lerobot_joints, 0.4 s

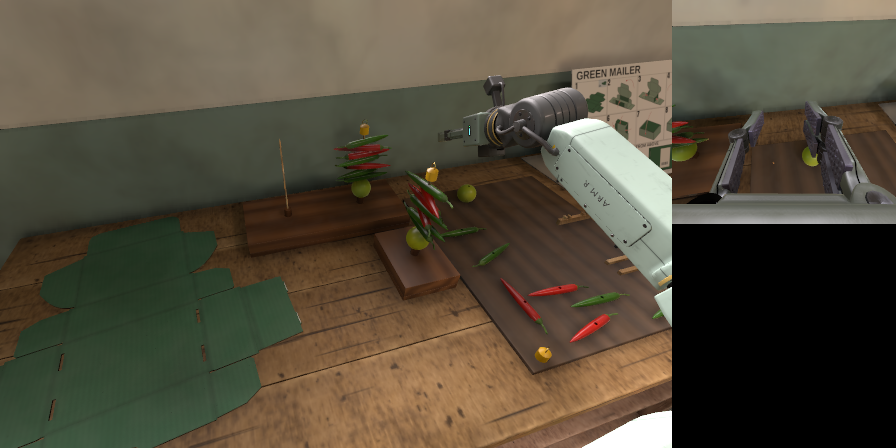R joints 69 96 -76 92 -92 45 10, 918 -147 1051, 82 25 -51, 30 -96 0, 52. Torso joints 619. Base. Camera 240 12 1358, 75 11 -65, 15 -99 0
{"j1.pos": 69.3, "j2.pos": 96.2, "j3.pos": -75.8, "j4.pos": 92.3, "j5.pos": -92.2, "j6.pos": 44.9, "j7.pos": 10.0, "grip.pos": 43, "t1.pos": 619.2, "forward.pos": 0.0, "left.pos": 0.0, "turn_left.pos": 0.0}

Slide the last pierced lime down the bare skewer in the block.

{"j1.pos": 63.9, "j2.pos": 95.5, "j3.pos": -79.2, "j4.pos": 78.2, "j5.pos": -83.3, "j6.pos": 56.3, "j7.pos": -5.0, "grip.pos": 43, "t1.pos": 619.1, "forward.pos": 0.1, "left.pos": -0.1, "turn_left.pos": 0.0}
